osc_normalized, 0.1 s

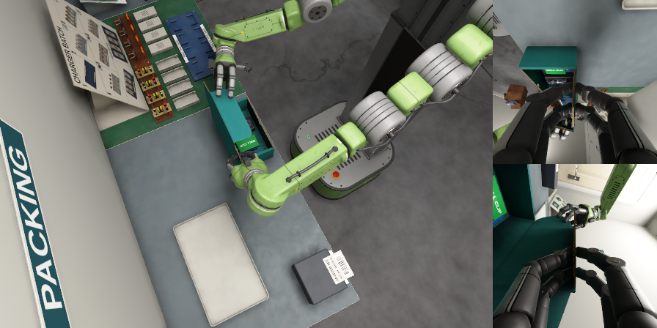R 598 -130 1014, 48 87 9, -23 3 97, 0, tips 18 -6 144, 18 7 144, -18 6 144, -18 -7 144. L 657 71 980, -7 -66 -75, 99 -12 2, 0, tips 18 5 145, 18 -7 146, -18 -7 146, -18 5 146. Base. Camera 804 392 1886, -17 -32 -93, -87 50 -2

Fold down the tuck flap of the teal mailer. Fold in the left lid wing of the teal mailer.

[0.007, -0.001, -0.022, -0.020, -0.151, -0.001, 1.00, 0.001, -0.034, 0.031, 0.000, 0.043, 0.050, 0.000, 0.044, 0.052, 0.000, -0.040, 0.042, 0.000, 0.000, 0.000, 0.000, 0.000, 0.000, 1.00, 0.000, 0.000, 0.000, 0.000, 0.000, 0.000, 0.000, 0.000, 0.000, 0.000, 0.000, 0.000, 0.000, 0.000, 0.000]
